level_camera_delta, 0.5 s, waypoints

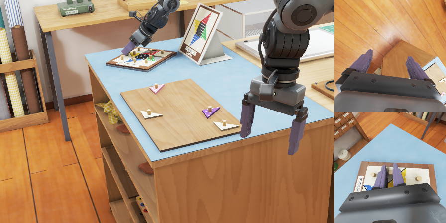R -216 617 1911, -69 68 23, 32 0 95, 18. L 172 473 831, -13 99 -2, -79 -9 61, 94. Base. Camera 653, -3 43 90, 100 7 0

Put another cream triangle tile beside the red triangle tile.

R512459449500484500518 L500500500 B500500500
